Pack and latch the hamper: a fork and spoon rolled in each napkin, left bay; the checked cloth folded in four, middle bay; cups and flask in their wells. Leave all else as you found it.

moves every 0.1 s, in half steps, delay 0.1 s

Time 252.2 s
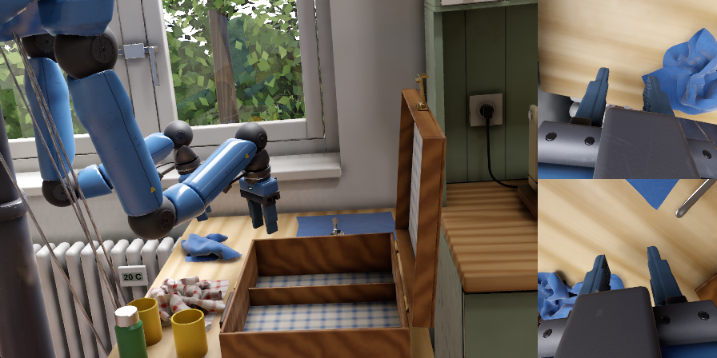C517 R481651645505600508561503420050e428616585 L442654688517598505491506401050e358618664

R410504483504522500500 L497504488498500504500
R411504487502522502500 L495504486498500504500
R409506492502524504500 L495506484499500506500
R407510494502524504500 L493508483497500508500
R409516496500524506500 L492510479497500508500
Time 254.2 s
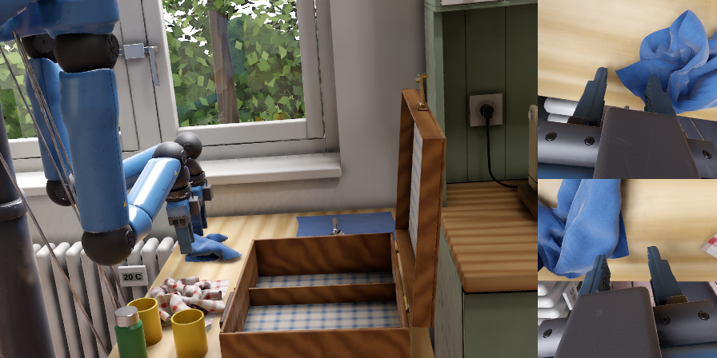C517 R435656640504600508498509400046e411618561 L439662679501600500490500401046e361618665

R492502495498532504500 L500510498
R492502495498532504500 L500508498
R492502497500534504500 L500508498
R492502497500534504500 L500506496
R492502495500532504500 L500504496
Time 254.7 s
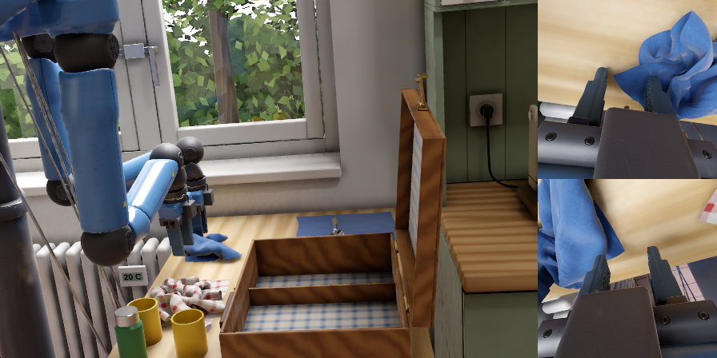C517 R433657639503600507467508406046e411618560 L439665678500600499490499401046e361618665

R494504495500532504500 L500504494
R494504497498532504500 L497502492
R494504499498532504500 L497502488
R494504500498530504500 L499502486
R496502498498524504500 L499500488
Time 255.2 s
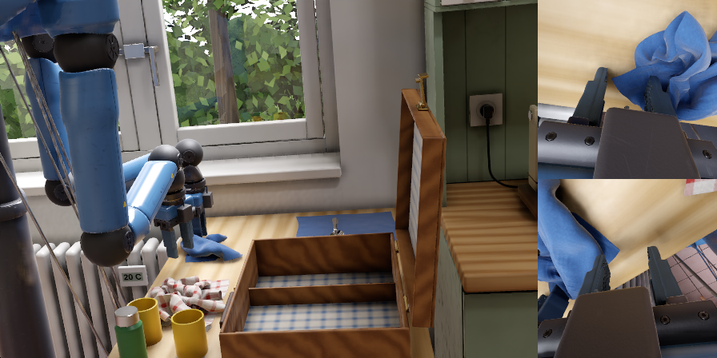C517 R431658638501600506440505420046e411618559 L438666676500600499490499401046e360618665

R498500498500516502500 L499500492
R500500500500508500500
hold
hold
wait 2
L500502498
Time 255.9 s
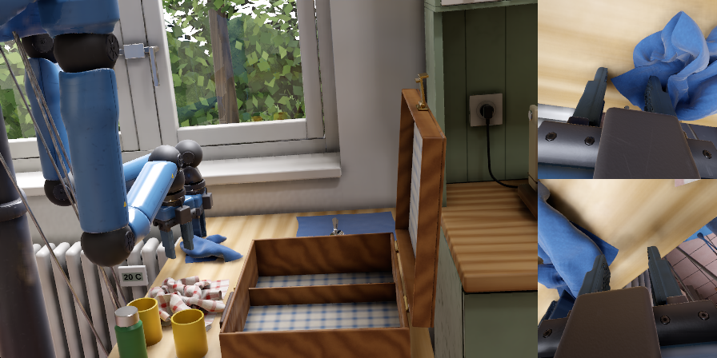C517 R431659638500600505432504427046e411618559 L438666675500600499490499401046e359618665

hold
L500502500
L500502500
L500502500
L500504500
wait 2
R500500500
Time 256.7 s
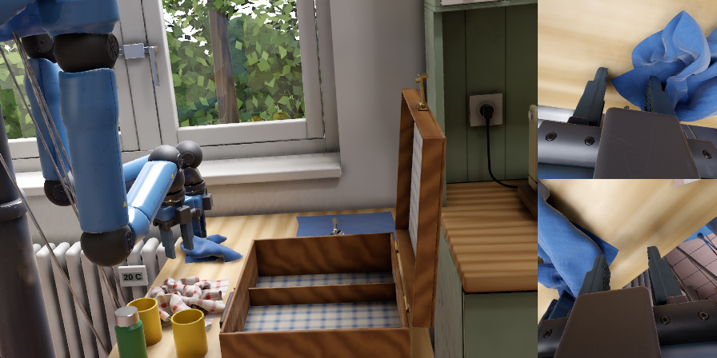C517 R431659638501600505432504427046e411618559 L438666675500600499490499401045e359618665

hold
hold
R500500500 L500504500502500500497
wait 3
L500504502500500500497
hold
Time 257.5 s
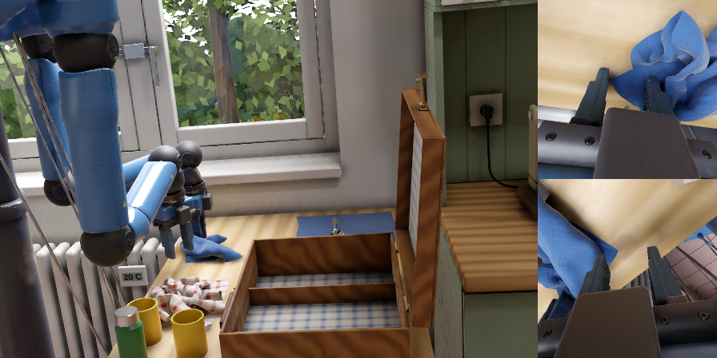C517 R431659638501600505432504427046e411618559 L438666674501600499489499401043e359618665

L500504502502500502497
hold
L498504502502500500497
hold
L498506500500500500497
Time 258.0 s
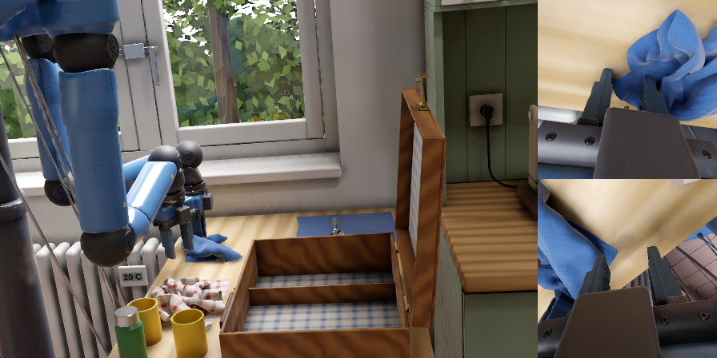C517 R431659638501600505432504427046e411618559 L438666674501600499489499401034e359618665

hold
L498504502502500502497
hold
L500506502502500502497
hold
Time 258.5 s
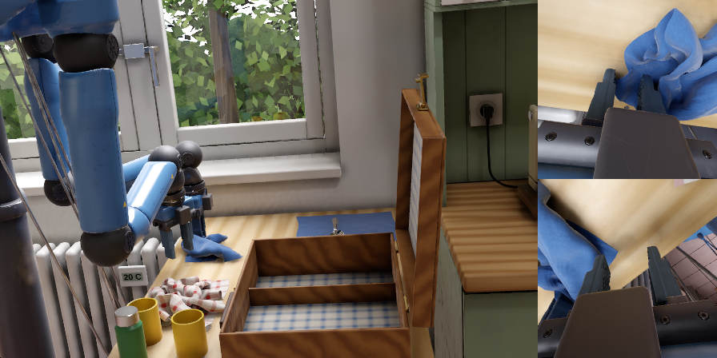C517 R431659638501600505432504427046e411618559 L438666674501600499489499401029e359618665

L498506502502500500497
hold
L500506502500500500497
hold
L498504502502500502497
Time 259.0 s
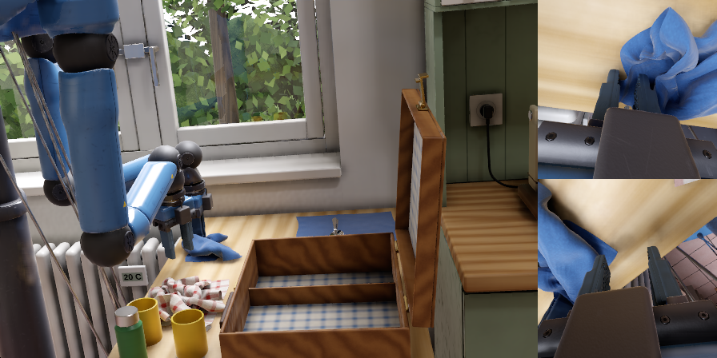C517 R431659638501600505432504427046e411618559 L438666674501600499489499401021e359618665

hold
L500506502502498502497
hold
L498506502500500500497
hold
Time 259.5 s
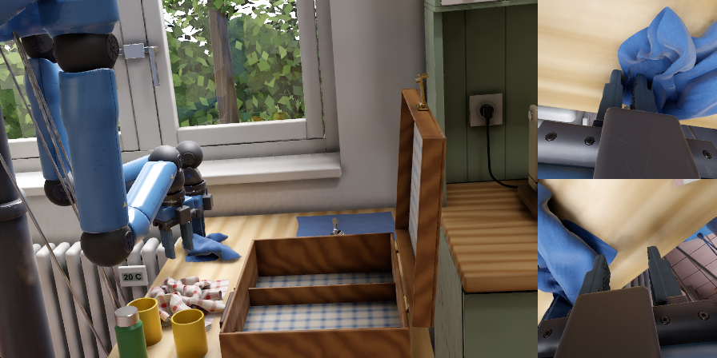C517 R431659638501600505432504427046e411618559 L438666674500600500490500401015e359618665

L498506502502500500497
L498506502502500502500
L498506502502500502497
hold
L498504502500500500497
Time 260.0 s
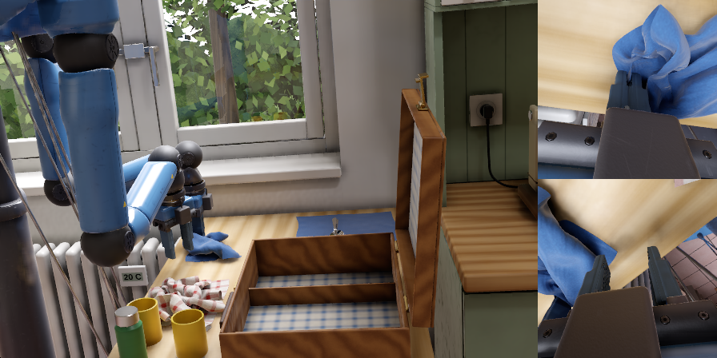C517 R431659637501600505432504427046e411618559 L438666674501600500489500401004e359618665

hold
L500506502
hold
hold
L498506500502500502508
hold
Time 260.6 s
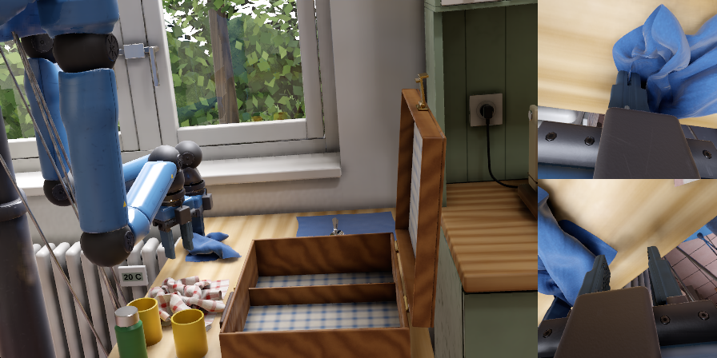C517 R431659638501600505432504427046e411618559 L438666674501600499489499401002e359618665

hold
hold
L500504498
hold
hold
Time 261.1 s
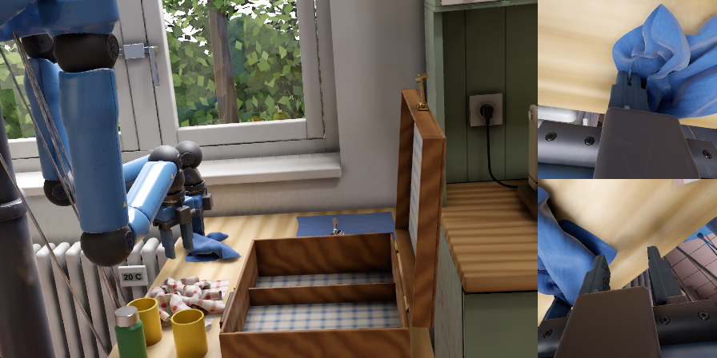C517 R431659638501600505432504427046e411618559 L438666674501600500489500401002e359618665

L498506500
L498506498
hold
hold
L498504498
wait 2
L498506498
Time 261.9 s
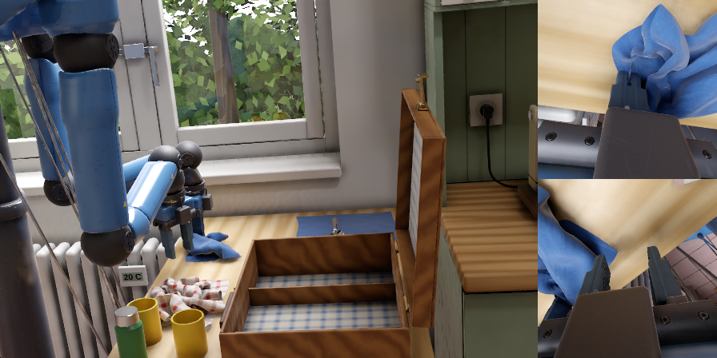C517 R431659638501600505432504427046e411618559 L438666674501600500489500401002e359618665

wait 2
L500504498
hold
L498506498
L498506498
hold
L498504498
L498504496
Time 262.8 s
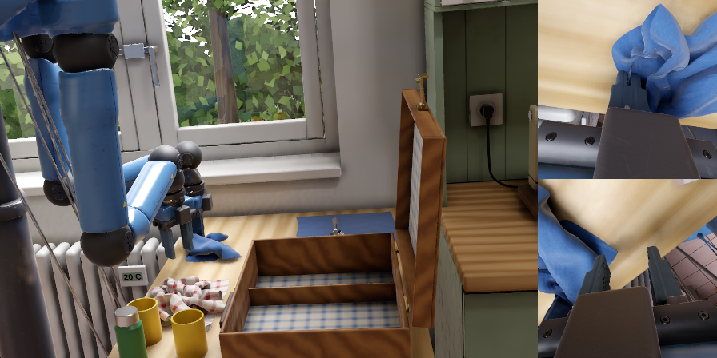C517 R431659638501600505432504427046e411618559 L438666673501600500489500401002e359618665

hold
L498506498
hold
hold
L498506498
hold
L498504498
hold
L500506498
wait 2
L498506500500500500490
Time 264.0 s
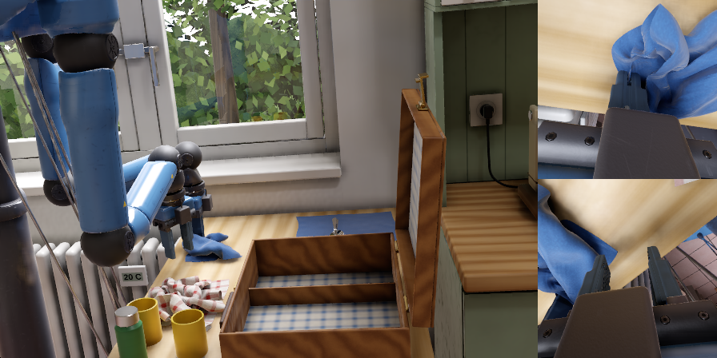C517 R431659638501600505432504427046e411618559 L438666673501600500489500401002e359618665

hold
R500506500498500500500 L498502500
R500514502496500500500 L500498504500498502500
R502522504494500500500 L503492508500496502500
R502526506494500500500 L505486514500494502500
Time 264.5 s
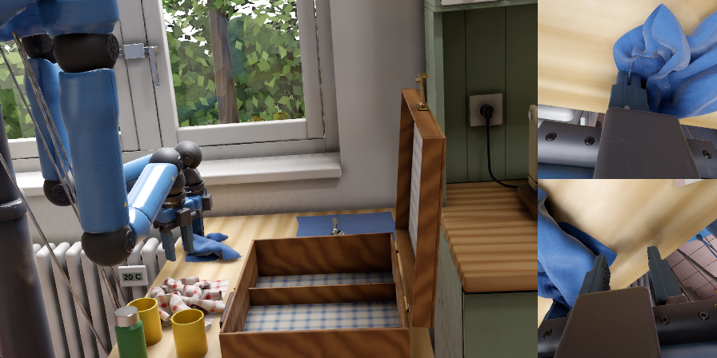C517 R431661638500600503432502427046e411618560 L438666673500600500490500400002e359618665

R502522506496500500500 L508482519500492502500
R504514506 L508482521500490500500
R507508507 L510482523500488500500
R509504509 L512484523500486500500
R513502515 L512486523500486500500
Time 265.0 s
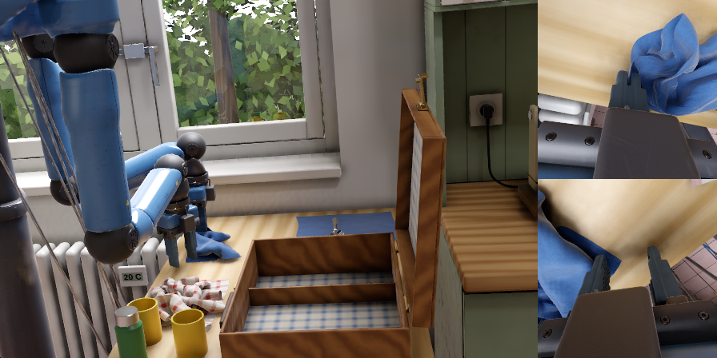C517 R432665640500600500432500427046e412618563 L440661679500600500500500400002e363618665

R518502519 L510490523500486500500
R520502520 L510492519500490500500
R520500522 L507494515500492500500
R515498517 L505496510
R509498511 L502498504502498500500
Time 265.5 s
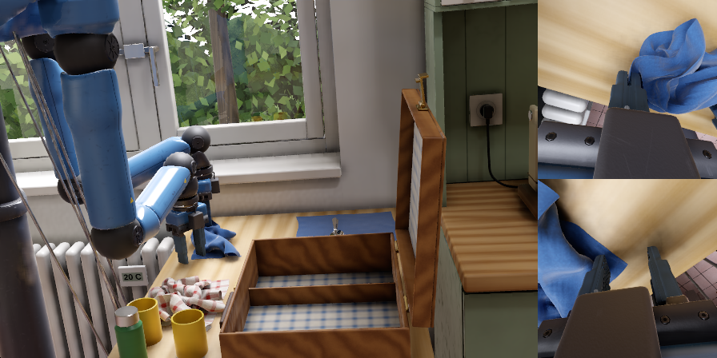C517 R437666645500600500432500427046e413618569 L443659684500600499510499400002e367618666

hold
L500500500
R500500500
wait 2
R500502500
R500506500
R500506498
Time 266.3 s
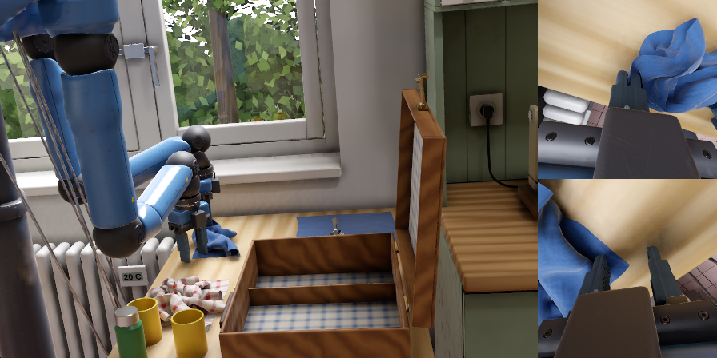C517 R438666646500600500432500427046e414618570 L443659684500600500510500401002e368618666

R500506498
hold
R500506500
hold
R500504498
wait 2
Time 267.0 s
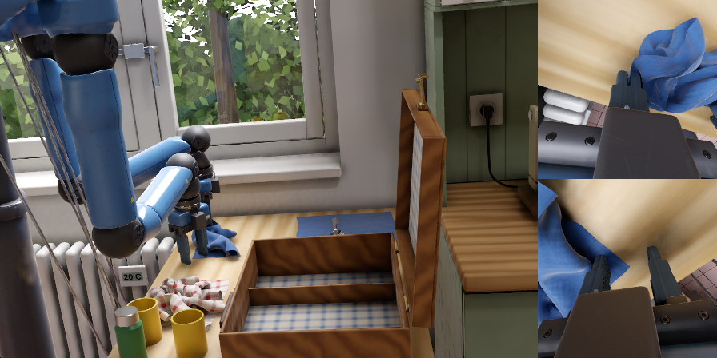C517 R438667646501600501432501427046e414618570 L443659684500600500510500401002e368618666

R500504498498500502497
hold
hold
R500504498498500500497
hold
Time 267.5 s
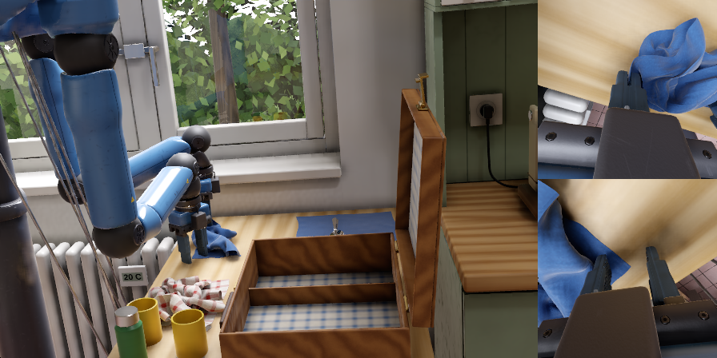C517 R438667646500600501432500427043e414618570 L443659684500600500510500401002e368618666

R498504498498500500497
hold
R498504498500500502497
hold
R500504498498500500497
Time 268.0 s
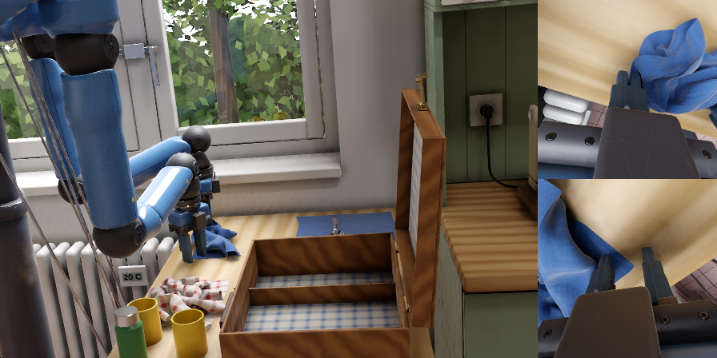C517 R438667646500600501432501427034e414618570 L443659684500600500510500401002e368618666

hold
R498504498498500502497
hold
R500504498498500500497
hold
